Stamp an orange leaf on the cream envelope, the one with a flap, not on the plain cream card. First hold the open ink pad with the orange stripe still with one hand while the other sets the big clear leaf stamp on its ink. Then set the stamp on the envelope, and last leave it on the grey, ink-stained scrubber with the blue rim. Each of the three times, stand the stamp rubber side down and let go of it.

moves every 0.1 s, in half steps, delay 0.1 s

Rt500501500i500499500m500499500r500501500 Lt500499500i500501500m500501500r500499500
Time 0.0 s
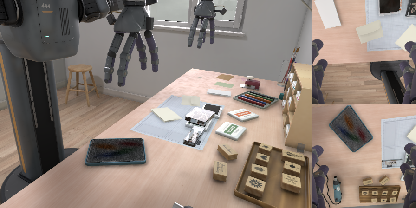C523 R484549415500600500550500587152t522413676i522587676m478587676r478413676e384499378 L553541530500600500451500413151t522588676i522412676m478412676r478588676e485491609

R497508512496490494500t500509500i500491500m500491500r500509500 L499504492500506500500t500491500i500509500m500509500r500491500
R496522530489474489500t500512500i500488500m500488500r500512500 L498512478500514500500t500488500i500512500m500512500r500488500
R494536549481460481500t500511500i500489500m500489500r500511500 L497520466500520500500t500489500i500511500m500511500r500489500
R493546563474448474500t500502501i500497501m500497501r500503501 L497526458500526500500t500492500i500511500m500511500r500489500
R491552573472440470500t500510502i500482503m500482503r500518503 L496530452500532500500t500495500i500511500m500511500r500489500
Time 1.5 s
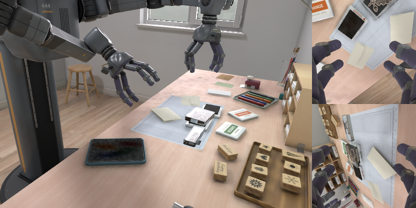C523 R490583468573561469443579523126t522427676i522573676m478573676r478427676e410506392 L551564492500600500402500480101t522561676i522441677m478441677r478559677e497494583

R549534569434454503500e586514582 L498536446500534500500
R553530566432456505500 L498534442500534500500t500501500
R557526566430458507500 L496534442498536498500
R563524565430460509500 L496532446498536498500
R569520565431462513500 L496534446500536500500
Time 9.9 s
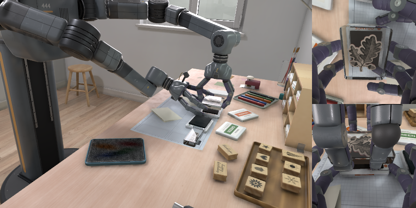C523 R559604492587535466463500407152t522413676i522588676m478560677r478440677e439532441 L567600489500600500407500536080t522552676i522453675m478452675r478552676e501510569

L498516500
L500512500
L500512500
L500514500
L500518500
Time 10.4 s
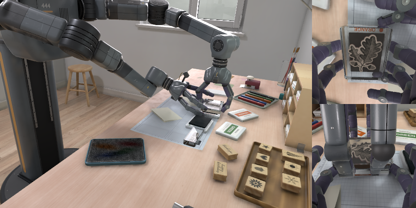C523 R559604492587535466463500407152t522413676i522588676m478560677r478440677e439532442 L567603490500600500407500536080t522552676i522453675m478452675r478552676e501512568

hold
R500500502 L498520502
hold
Lr500453488
hold
R500500500
L500518500t500481498i500532493m500532493r500464493
L500508500t500493500i500511499m500511499r500487499
L498500502t500501500i500499500m500499500r500501500
L498498500t500502500i500498500m500498500r500502500
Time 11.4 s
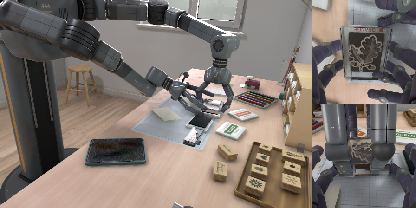C523 R559604492587535466463500407152t522413676i522588676m478560677r478440677e439532442 L567603489499600500407499536082t522553676i522452675m478452675r478552676e501512568

L500498500t500503500i500497500m500497500r500503500
Lt500504500i500497500m500497500r500503500
Lt500512500i500486500m500486500r500511500
Lt500508500m500487500r500509500
Li500490500m500490500r500506500
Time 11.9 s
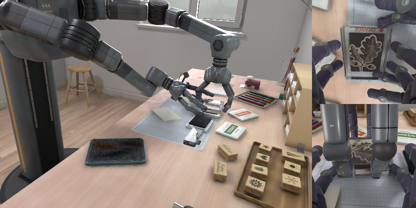C523 R559604492587535466463500407152t522413676i522588676m478560677r478440677e439532441 L567603489500600500407500536105t522564676i522440676m478440676r478562676e501511568

Lm500497500
hold
Rt500506500i500496500m500504499r500495499 Lt500491500i500505500m500505500r500495500
Rt500510500i500488500 Lt500485500i500513500m500513500r500487500
Rt500510500i500488500 Lt500487500
Rt500508500i500490500m500502499 Li500513500m500513500r500487500
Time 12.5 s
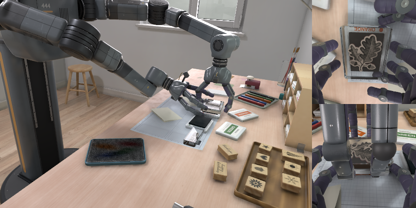C523 R559604492587535466463500407136t522422676i522577676m478564677r478436677e439532442 L567603490500600500407500536086t522552676i522446676m478446676r478554676e501511568

Rm500509499r500491499 Lt500506500i500503500m500503500r500497500
Lt500494500i500518499m500518499r500483499
Lt500481498i500535494m500535494r500466494
Rm500503500 L498500500t500473496i500543490m500543490r500457490
R494498502 L498498500i500540490m500541490r500456490
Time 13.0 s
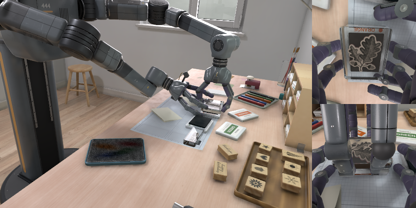C523 R559604492587535466463500407128t522427676i522573676m478572676r478428676e439532441 L567603490500600500407500536081t522552676i522452676m478452676r478551676e501511568

R467490512 L500488500m500540490
R436480523 L500476500
R413472519 L498462500
R402468509 L494456506
R401468493 L484462527500496500500
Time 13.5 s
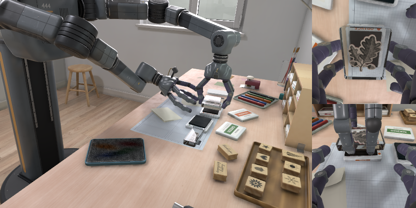C523 R541599496587536466464500407128t522427676i522573676m478573676r478428676e437528433 L567596490500600500407500536080t522552676i522452676m478452676r478551676e500509570

R404468477 L472474550500490500500e489474565
R405470465 L461486571500488500500
R405472459 L454494582500486500500
R411474459 L450498586500486500500
R425476463 L450502586500486502500
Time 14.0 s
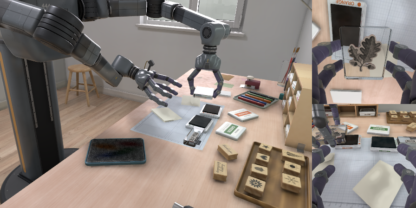C523 R515591487587536467464500407128t522427676i522573676m478573676r478428676e430522416 L556593509501600500403501525080t522552676i522452676m478452676r478551676e495505594

R456486479 L456512581500486502500
R485496493 L463526571502486502500
L481540544502490502500
L495544516
L500528502500498502500
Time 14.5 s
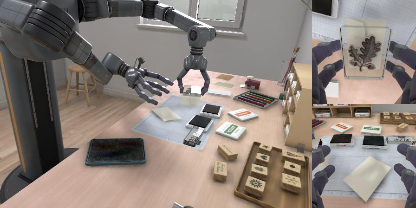C523 R509589485587535466464500407128t522427676i522573676m478573676r478428676e428521412 L548601524500600500401500515080t522552676i522452676m478452676r478551676e488508607

hold
hold
hold
L500512500
L500526500500502500500e504500494
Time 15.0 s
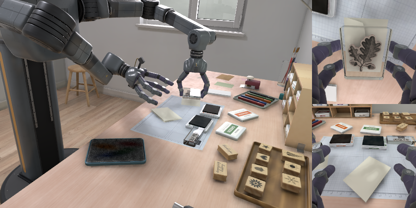C523 R509589485587535466463500407128t522427676i522573676m478573676r478428676e428521412 L548603524500600500401500514080t522552676i522452676m478452676r478551676e488508607

L498526500
L500516498
L498514500
L498512500
L498514500
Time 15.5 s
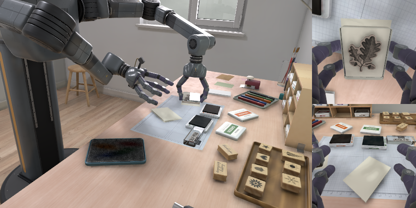C523 R509589484587535466463500407128t522427676i522573676m478573676r478428676e428520412 L548608524500600500401500515080t522552676i522452676m478452676r478551676e489509606

L500518500
hold
L498520502
hold
hold
hold
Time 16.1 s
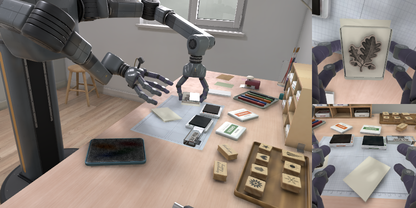C523 R509589485587535466463500407128t522427676i522573676m478573676r478428676e428521412 L548608524500600500401500515080t522552676i522453675m478452675r478552676e489509606

hold
L504508502t500478497i500534493m500534493r500463493
L504500502t500491500i500515499m500515499r500484499
L502498502t500501500i500499500m500500501r500501500
Lt500502500i500498500m500498500r500502500
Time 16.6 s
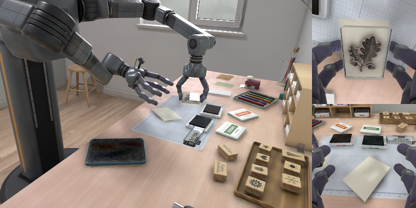C523 R509589484587535466463500407128t522427676i522573676m478573676r478428676e428521412 L548608524500600500401500515082t522553676i522452676m478451676r478553676e489509606

Lt500503500i500497500m500497500r500502500
L500500500t500503500i500497500m500497499r500503500
Lt500510500i500487500m500487500r500510500
Lt500508500i500487500m500487500r500510500
Lm500490500r500507500
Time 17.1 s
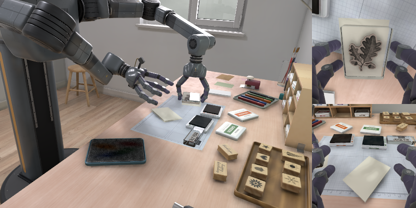C523 R509589485587535466463500407128t522427676i522573676m478573676r478428676e428521412 L548608524500600500401500515103t522563676i522441676m478440676r478562676e489509606

Lr500502500
Lt500491500i500505500m500504500r500495500
Lt500484500i500512500m500512500r500488500
Lt500487500i500512500m500512500r500488500
Li500512500m500512500r500488500
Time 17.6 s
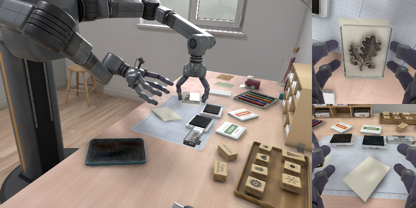C523 R509589485587535466463500407128t522427676i522573676m478573676r478428676e428521412 L548608524500600500401500515086t522551676i522446676m478446676r478555676e489509606

Lt500507500i500503500m500502500r500497500
Lt500495499i500518498m500517498r500483498
Lt500482498i500535494m500534494r500466494
Lt500473496i500543490m500543490r500456490
R498500496 L498496500
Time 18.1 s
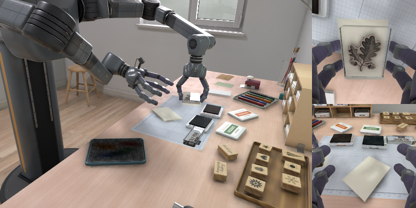C523 R509589485587535466463500407128t522427676i522573676m478573676r478428676e428521412 L548608524500600500401500515081t522552676i522452676m478452676r478552676e489509606

R490496479504506502500 L500480500i500540490m500539490r500456489
R483494457510514503500 L500462498
R477490438514520505500 L495442492500502500500
R470488426517522507500 L487432483500504500500
R468486416517526507500 L473438460500512500500
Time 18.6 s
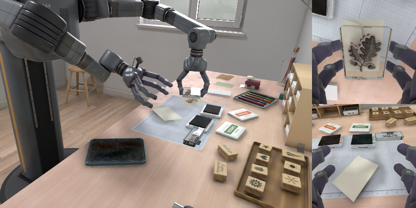C523 R504587472580543459451507413128t522427676i522573676m478573676r478428676e421520403 L547596523500600500401500517080t522552676i522452676m478452676r478552676e488507608

R465486410519528507500 L459454435502518500500e514478473
R465486406519528507500 L450476420502522500500e521478458
R465486406519530507500 L445492414500524500500
R465486406519530507500 L443500414500524502500
R467484408519528507500 L446498416500524500500
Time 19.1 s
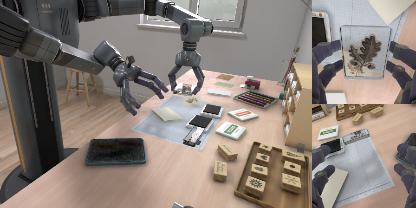C523 R494584446565556448429518432128t522427676i522573676m478573676r478428676e404519387 L534590501500600500407500537080t522552676i522452676m478452676r478552676e493503597

R467486408521528506500 L445500414500526500500
R465486406521530506500 L443498412498526500500e519490438
R465486406519530509500 L443498414498524500500
R465486408519528509500 L446498416500524500500
R465484408519528507500 L446498416500526500500
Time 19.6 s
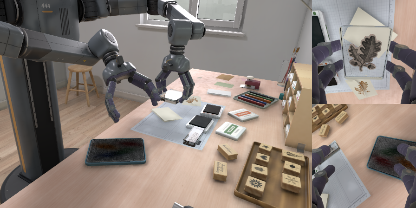C523 R484581420546570446413524457128t522426676i522573676m478573676r478428676e382517377 L518591478500600501419500558080t522552676i522452676m478452676r478552676e499501579

R465484406519530507500 L443498414498526500500
R467486406519528509500e433482485 L443498414498524500500e506496423
R467486406521528508500e435480489 L446498416500524500500e502494422
R465484406521530506500 L445498414500526500500e498498418
R465486406519528507500 L445498414498524500500
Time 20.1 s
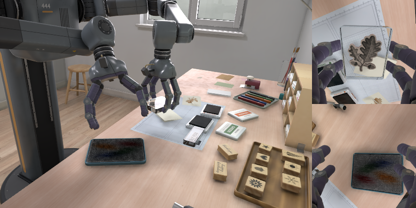C523 R473577394526583451403523488128t522427676i522573676m478573676r478428676e363513373 L503591454500600501435499576080t522552676i522452676m478452676r478552676e500501556

R467486404519528507500 L445498414498524500500
R467484404519528509500 L446498416498524500500
R465486406519528509500e466486501 L444500416500524500500
R465486406521528506500 L445498414498526500500
R465486404521528506500 L445498414498526500500
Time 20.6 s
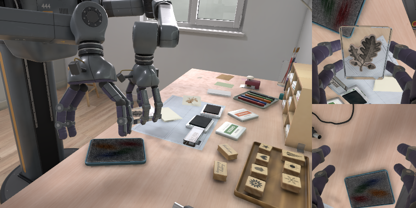C523 R463574368508592463403516517128t522426676i522573676m478573676r478428676e351511372 L488590430500600501455499589080t522552676i522452676m478452676r478551676e496503533

R465486404519528509500 L444500416498524500500
R467486404519528507500 L446504416498524498500
R465486406519528507500 L450514420498524498500
R467488412517526507500 L459530439498518500500
R472488426515522507500e514492499 L473544462498510500500
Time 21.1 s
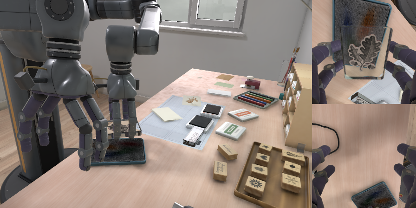C523 R453571342494598481410503544128t522427676i522573676m478573676r478428676e350510372 L473594408500600501475499597080t522552676i522452676m478452676r478551676e485509511

R485492457508514503500e510490501 L491548483498506498500
L500538496e495518490
L500528504e500510500
L500514502e500500496
L498512502e500506498
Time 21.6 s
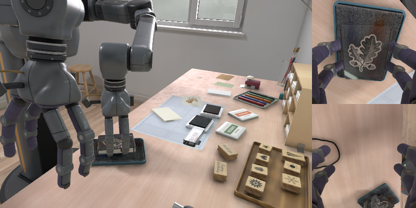C523 R451570337492599485413500550128t522427676i522573676m478573676r478428676e351508372 L472604406500600500478500598080t522552676i522452676m478452676r478551676e482513508

hold
hold
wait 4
R502500500
hold
hold
